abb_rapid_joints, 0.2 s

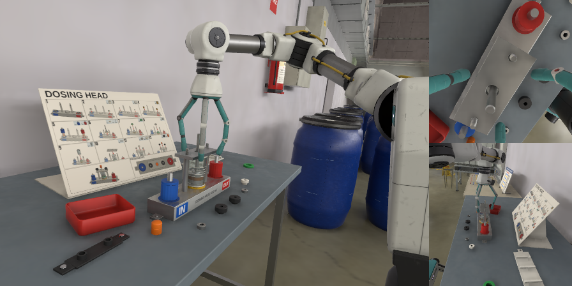R joints 126 32 -109 97 -67 84 58, 512 -56 133, 0 0 -100, -100 -4 0, 94, tips 0 -54 200, 46 27 200, -46 26 200. Torso joints 256. Base. Camera 113 584 308, 48 -85 -19, -86 -51 9
MoveAbsJ [125.8,31.7,-109.2,97.2,-66.5,84.3,58.1], vmax, fine, tool0;
g_MoveTo 94.0;
Set_thumb [0.0,-53.5,199.6];
Set_index [46.3,27.0,199.7];
Set_middle [-46.2,26.2,199.6];
Set_torso [256.1];
Set_base [0.0,0.0,0.0];

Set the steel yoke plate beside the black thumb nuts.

g_MoveTo 82.2;
Set_thumb [0.0,-45.5,199.6];
Set_index [39.3,22.5,199.7];
Set_middle [-38.7,22.7,199.6];
Set_base [0.0,-0.1,0.0];
